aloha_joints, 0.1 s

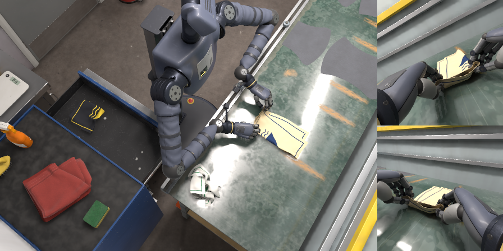R joints 35 43 -91 119 -39 -49 123, 420 -7 30, 31 60 -74, 91 4 42, 0, tips 17 45 121, 22 59 125, 4 58 124, -13 54 122, -28 57 109. L joints 44 49 -102 128 -30 -74 113, 416 104 30, 42 -25 -87, -91 -4 -42, 0, tips 15 -46 121, 22 -57 125, 4 -56 124, -12 -53 122, -27 -55 109. Torso joints 711. Base. Camera 485 -710 1581, -21 32 -92, 86 52 -2
[0.773, 0.848, -1.782, 2.236, -0.525, -1.295, 1.977, 0.00, 0.015, -0.046, 0.121, 0.022, -0.057, 0.125, 0.004, -0.056, 0.124, -0.012, -0.053, 0.122, -0.027, -0.055, 0.109, 0.618, 0.749, -1.591, 2.072, -0.676, -0.853, 2.155, 0.00, 0.017, 0.045, 0.121, 0.022, 0.059, 0.125, 0.004, 0.058, 0.124, -0.013, 0.054, 0.122, -0.028, 0.057, 0.109, 0.711, 0.000, 0.000, 0.000]

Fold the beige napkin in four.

[0.779, 0.851, -1.777, 2.242, -0.514, -1.293, 1.971, 0.00, 0.017, -0.056, 0.116, 0.021, -0.047, 0.121, 0.004, -0.053, 0.123, -0.012, -0.053, 0.122, -0.028, -0.055, 0.109, 0.625, 0.751, -1.588, 2.078, -0.664, -0.852, 2.149, 0.00, 0.017, 0.056, 0.117, 0.021, 0.048, 0.121, 0.004, 0.055, 0.123, -0.013, 0.054, 0.122, -0.028, 0.057, 0.109, 0.711, 0.000, 0.000, 0.000]
